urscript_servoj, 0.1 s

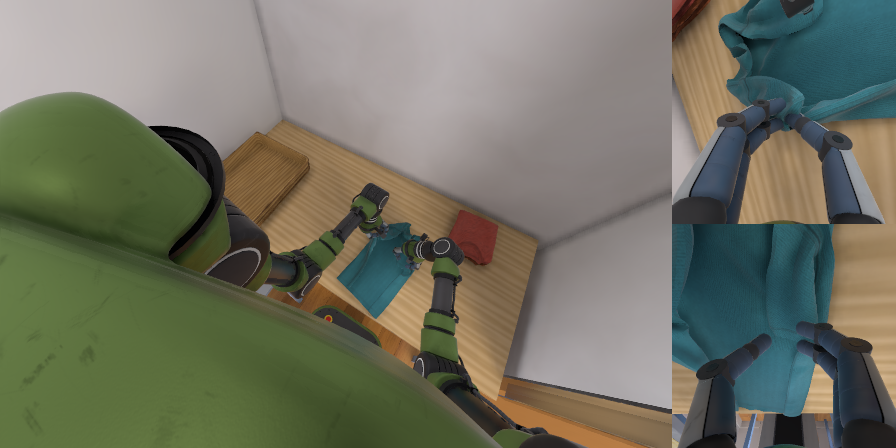R joints -15 3 86 42 -79 100, 472 -39 55, 0 5 -100, -1 -100 -5, 27, tips 0 -23 145, 12 21 147, -12 21 147. L joints -8 7 87 7 -110 -20, 515 97 84, 31 -38 -87, -83 34 -44, 0, tips 0 8 147, 12 -6 147, -12 -5 148. Torso joints 749. Base. Camera 87 35 935, 38 25 -89, 55 -84 0
servoj([-0.2539, 0.0610, 1.4932, 0.7305, -1.3818, 1.7507]) # right
rq_move(201) # right
set_thumb([0.000, -0.023, 0.145]) # right
set_index([0.012, 0.021, 0.147]) # right
set_middle([-0.012, 0.021, 0.147]) # right
servoj([-0.1479, 0.1205, 1.5236, 0.1243, -1.9257, -0.3459]) # left
rq_move(255) # left
set_thumb([0.000, 0.008, 0.147]) # left
set_index([0.012, -0.006, 0.147]) # left
set_middle([-0.012, -0.005, 0.148]) # left
set_torso([0.749])
set_base([0.000, 0.000, 0.0000])

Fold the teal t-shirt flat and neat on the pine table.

servoj([-0.2912, 0.0807, 1.4477, 0.7049, -1.3449, 1.7691]) # right
rq_move(200) # right
set_index([0.012, 0.022, 0.147]) # right
set_middle([-0.012, 0.022, 0.147]) # right
servoj([-0.1070, 0.1420, 1.5230, 0.0533, -1.9496, -0.5030]) # left
set_thumb([0.000, -0.019, 0.131]) # left
set_index([0.012, 0.014, 0.137]) # left
set_middle([-0.012, 0.017, 0.136]) # left
